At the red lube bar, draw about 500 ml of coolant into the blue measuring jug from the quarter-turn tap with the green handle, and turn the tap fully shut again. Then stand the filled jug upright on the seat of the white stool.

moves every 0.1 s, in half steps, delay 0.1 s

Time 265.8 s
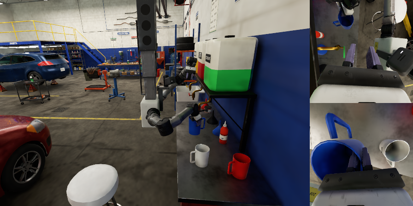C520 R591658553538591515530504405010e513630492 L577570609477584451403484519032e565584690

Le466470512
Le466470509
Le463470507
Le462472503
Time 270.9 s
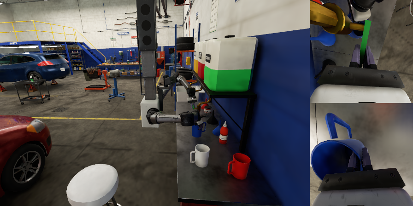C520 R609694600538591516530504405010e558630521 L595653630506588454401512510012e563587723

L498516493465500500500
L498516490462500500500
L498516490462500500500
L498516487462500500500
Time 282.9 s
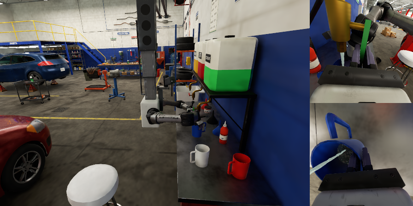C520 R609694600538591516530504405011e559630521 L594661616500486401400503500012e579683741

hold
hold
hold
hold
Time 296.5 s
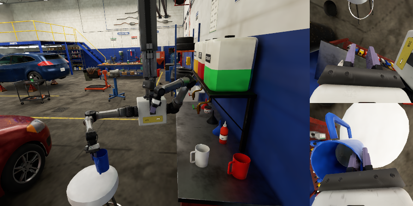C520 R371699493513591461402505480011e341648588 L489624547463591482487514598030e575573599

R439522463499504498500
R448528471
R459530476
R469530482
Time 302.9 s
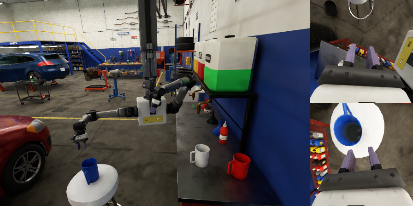C520 R350680505511591460402505482036e336653604 L489624547463591482487514598030e575573599

hold
hold
hold
hold
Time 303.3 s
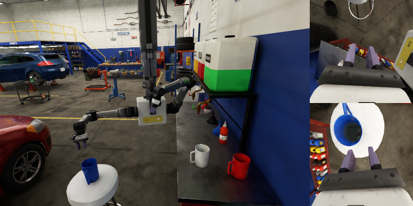C520 R350680505511591460402505482036e336653604 L489624547463591482487514598030e575573599

done
